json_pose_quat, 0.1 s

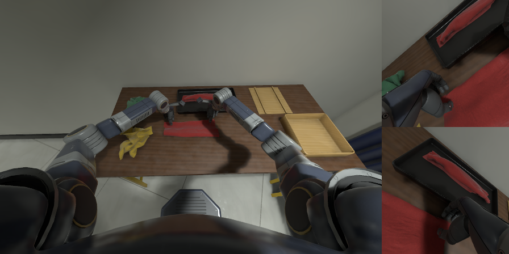R 584 -118 25, -30 5 -95, 95 1 -30, 29, tips 15 25 124, 21 68 126, 4 69 125, -13 69 122, -28 71 109. L 564 121 25, -29 -5 -96, -96 0 29, 29, tips 15 -25 124, 21 -69 125, 4 -68 125, -12 -69 121, -28 -71 110. Base. Head 0 57. Camera 105 0 674, 54 0 -84, 0 -100 0
{"right": {"position": [0.584, -0.118, 0.025], "rotation": [0.124, -0.699, -0.698, 0.089], "gripper": 0.029, "thumb": [0.015, 0.025, 0.124], "index": [0.021, 0.068, 0.126], "middle": [0.004, 0.069, 0.125], "ring": [-0.013, 0.069, 0.122], "little": [-0.028, 0.071, 0.109]}, "left": {"position": [0.564, 0.121, 0.025], "rotation": [0.123, 0.703, -0.695, -0.086], "gripper": 0.029, "thumb": [0.015, -0.025, 0.124], "index": [0.021, -0.069, 0.125], "middle": [0.004, -0.068, 0.125], "ring": [-0.012, -0.069, 0.121], "little": [-0.028, -0.071, 0.110]}, "base": [0.000, 0.000, 0.000], "head": [0.002, 0.999]}

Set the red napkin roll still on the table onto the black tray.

{"right": {"position": [0.584, -0.118, 0.027], "rotation": [0.122, -0.699, -0.699, 0.087], "gripper": 0.030, "thumb": [0.015, 0.024, 0.124], "index": [0.021, 0.069, 0.126], "middle": [0.004, 0.070, 0.125]}, "left": {"position": [0.564, 0.121, 0.027], "gripper": 0.031, "thumb": [0.015, -0.024, 0.124], "index": [0.021, -0.070, 0.125], "middle": [0.004, -0.069, 0.125], "little": [-0.028, -0.072, 0.109]}}
